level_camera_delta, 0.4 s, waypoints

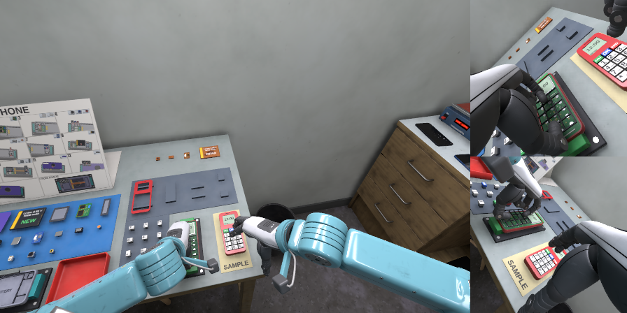R 34 548 228, -17 98 -7, -63 -6 77, 96, tips 15 -12 123, 21 106 124, 4 106 125. L -125 600 253, 4 100 2, 20 1 -98, 22, tips 16 -21 107, 17 -72 108, 6 -44 63. Base. Camera 1456, 0 71 71, 100 0 0

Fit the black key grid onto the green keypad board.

R500500500 L499505500500501499485t500495498i501506498m500500500 B500500500
